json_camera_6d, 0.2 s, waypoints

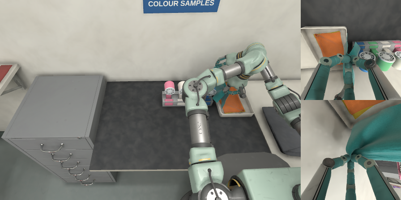R 407 -203 1071, -39 10 91, -84 36 -40, 1, tips 0 -10 147, 6 4 148, -8 4 148. L 399 -45 940, -9 46 89, -86 41 -30, 1, tips 0 5 147, 9 -5 141, -2 -10 148. Base. Camera 892, -2 -63 -78
{"right": {"position": [0.407, -0.203, 1.071], "rotation": [0.365, 0.929, 0.055, -0.843, 0.356, -0.403], "gripper": 0.001, "thumb": [0.000, -0.010, 0.147], "index": [0.006, 0.004, 0.148], "middle": [-0.008, 0.004, 0.148]}, "left": {"position": [0.399, -0.045, 0.940], "rotation": [0.496, 0.791, -0.358, -0.864, 0.408, -0.296], "gripper": 0.001, "thumb": [0.000, 0.005, 0.147], "index": [0.009, -0.005, 0.141], "middle": [-0.002, -0.010, 0.148]}, "base": [0.000, 0.000, 0.000]}

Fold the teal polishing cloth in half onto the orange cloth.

{"right": {"position": [0.406, -0.202, 1.075], "rotation": [0.371, 0.927, 0.064, -0.838, 0.364, -0.406], "gripper": 0.018, "thumb": [0.000, 0.009, 0.136], "index": [-0.019, -0.011, 0.129], "middle": [0.018, -0.010, 0.129]}, "left": {"position": [0.399, -0.042, 0.943], "rotation": [0.501, 0.788, -0.358, -0.861, 0.411, -0.299], "gripper": 0.011, "thumb": [0.000, -0.014, 0.136], "index": [0.002, -0.001, 0.137], "middle": [0.020, 0.012, 0.129]}, "base": [0.000, 0.000, 0.000]}
